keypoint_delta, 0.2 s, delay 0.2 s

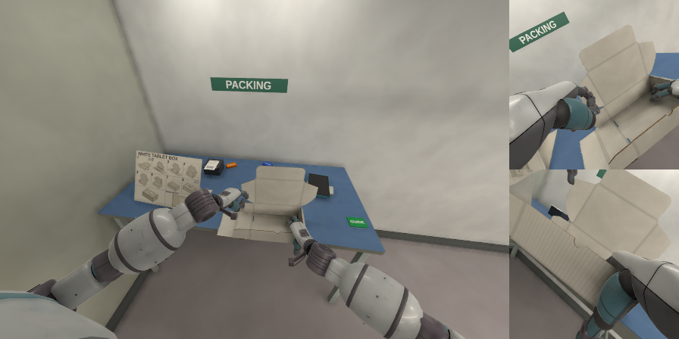R 188 758 492, -4 92 39, -11 -39 92, 119, tips 21 -14 151, 30 130 153, 6 131 154. L -75 585 507, 17 97 18, -26 22 -94, 0, tips 44 -96 117, 40 -136 149, 8 -50 80. Base. Head 17 36. Camera 1550, 0 58 81, 100 0 0

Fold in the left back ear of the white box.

R501511503498495495500515482t500500500i500500500m502484502 L484510558499500497499500497t500499500i500500500m500500500 B500500500
